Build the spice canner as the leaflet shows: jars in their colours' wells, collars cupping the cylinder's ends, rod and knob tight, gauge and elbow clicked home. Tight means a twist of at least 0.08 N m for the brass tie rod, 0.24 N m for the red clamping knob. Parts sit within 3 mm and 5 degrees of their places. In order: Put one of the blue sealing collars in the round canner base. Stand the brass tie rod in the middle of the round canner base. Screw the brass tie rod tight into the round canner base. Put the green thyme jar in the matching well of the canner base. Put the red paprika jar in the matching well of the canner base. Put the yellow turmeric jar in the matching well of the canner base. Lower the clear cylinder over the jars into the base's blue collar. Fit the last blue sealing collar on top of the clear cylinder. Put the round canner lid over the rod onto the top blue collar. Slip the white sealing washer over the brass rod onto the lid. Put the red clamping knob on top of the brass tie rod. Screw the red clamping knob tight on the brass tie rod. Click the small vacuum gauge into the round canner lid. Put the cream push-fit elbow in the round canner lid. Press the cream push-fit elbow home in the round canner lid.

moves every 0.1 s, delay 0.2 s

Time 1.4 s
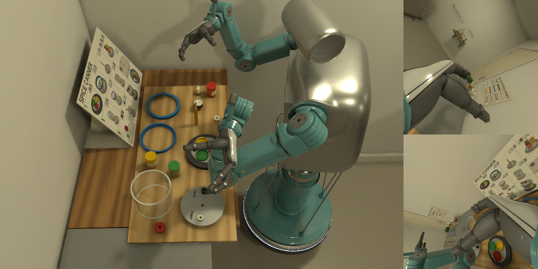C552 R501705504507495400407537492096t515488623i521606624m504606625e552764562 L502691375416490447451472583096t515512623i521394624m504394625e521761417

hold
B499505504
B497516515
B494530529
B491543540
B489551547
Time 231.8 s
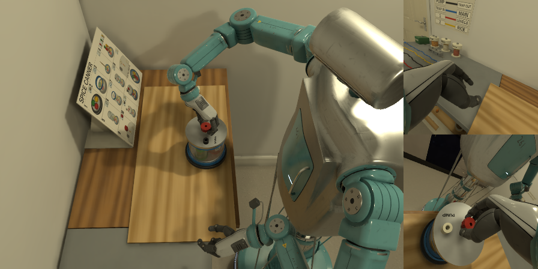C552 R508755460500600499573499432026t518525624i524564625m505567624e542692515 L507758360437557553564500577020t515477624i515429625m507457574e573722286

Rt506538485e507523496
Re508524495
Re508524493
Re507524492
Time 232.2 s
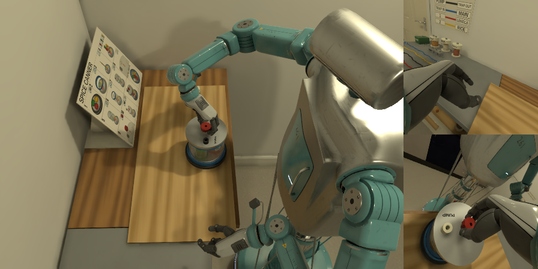C552 R508755460500600499573499432026t518525624i524565625m505567625e544701513 L507757360437557553564500577020t515477624i515429625m507457574e573723286

R498503499500501501500e507523491
Rt505537484e505516493
hold
hold
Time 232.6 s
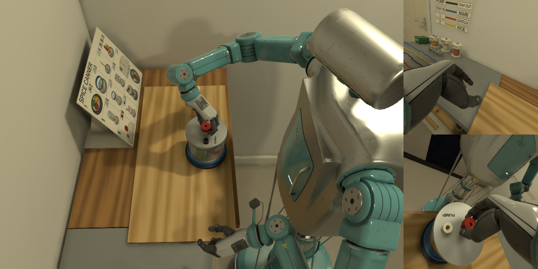C552 R508755460500600499573499432026t517525624i524565625m505567625e547709510 L507758360437557553564500577020t515477624i515429625m507457574e573722286

R498503499500504500500
R498503499500517500500
R498503498500528501500
R497503498500522501500
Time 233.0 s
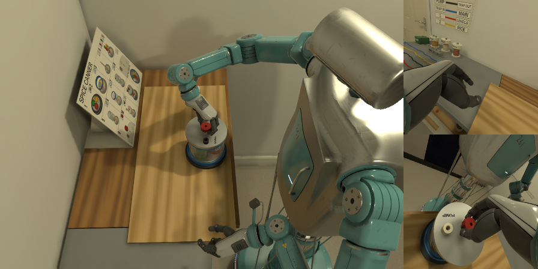C552 R508755460501600499567499426026t516525624i524564625m505567625e549710511 L507758360437557553564500577020t515477624i515429625m507457574e573722286

R497503499500510501500
hold
hold
hold
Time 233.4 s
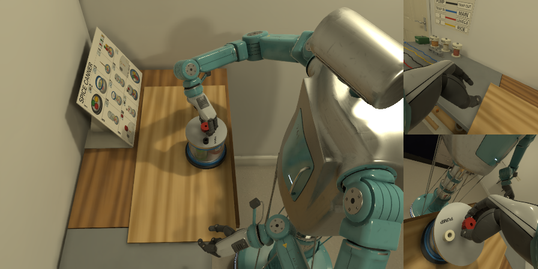C552 R508755460500600499552499415026t514525624i524564625m505568625e553710514 L507758360437557553564500577020t515477624i515429625m507457574e573722286

Rt504520495i499491498m500490497
Rt501500500i500499500m500499500
Rt500499500i500501500m500501500
Rt500499500i499502500m500501500
Rt500499500i499502500m500502500
Rt500498500i499502500m500502500
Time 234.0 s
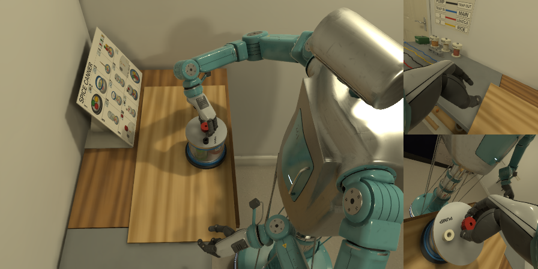C552 R508755459500600499551499414030t514523624i524567625m505569625e553710514 L507758360437557553564500577020t515477624i515429625m507457574e573722286

Rt500492500i500508500m500508500
Rt501492500i500512500m501509500
Rt501494500m501506500
Ri500504500
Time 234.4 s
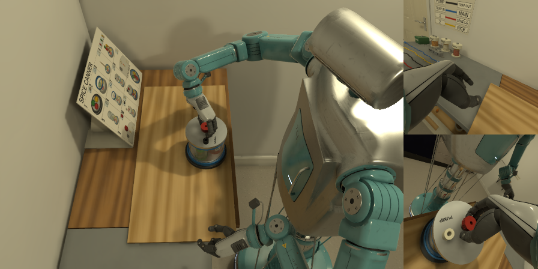C552 R508756459499600499551500414043t514517624i524574625m505576626e553710514 L507758360437558553564500577020t515477624i515429625m507457574e573722286

hold
Rt500501500
Rt500501500
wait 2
R500493500
R500484501500501500500t500497500i500502500m500503500
R499476506500504500500t500495500i500505500m500505500
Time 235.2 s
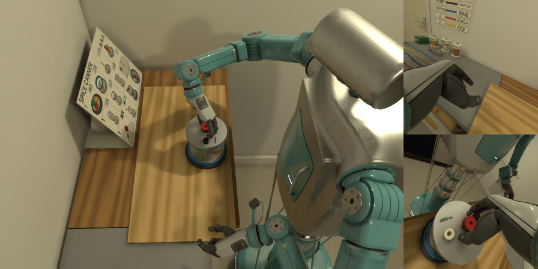C552 R508756459499600499551500414048t515515624i524579625m506578626e553710514 L507758360437558553564500577020t515477624i515429625m507457574e573722286

R498473514500507500500
R496476524500512499500
R494483531500516499500
R491497534500518500500
